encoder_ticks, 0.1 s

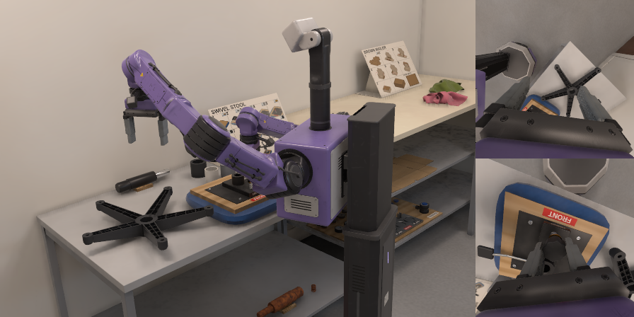R joints 54 46 132 127 13 154 174, 393 -165 846, 0 0 -100, -17 99 0, 42. L joints 160 52 49 87 4 -145 4, 440 344 1134, 0 0 -100, 98 17 0, 94. Torso joints 612. Base. Camera -543 1492 1600, 48 -81 -34, -87 -49 -6
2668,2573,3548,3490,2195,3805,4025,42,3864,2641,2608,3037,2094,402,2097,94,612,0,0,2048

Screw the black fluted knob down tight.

2668,2573,3548,3490,2197,3803,4021,56,3863,2641,2608,3036,2094,402,2097,94,612,0,0,2048
